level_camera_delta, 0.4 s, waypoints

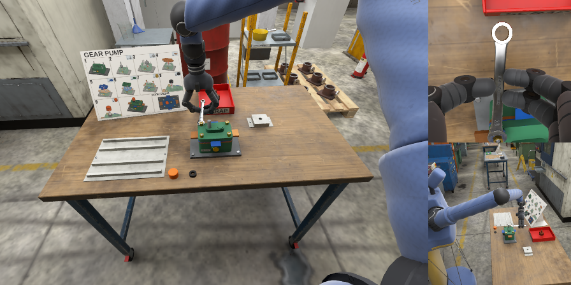R -49 499 684, 7 100 -1, 100 -7 -3, 7, tips 0 -16 158, 15 13 159, -15 14 159. Base. Head -12 45. Camera 586, 0 71 71, 100 0 0

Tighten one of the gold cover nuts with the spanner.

R528501494500532500493t500515491i500488494m500486492 B500500500
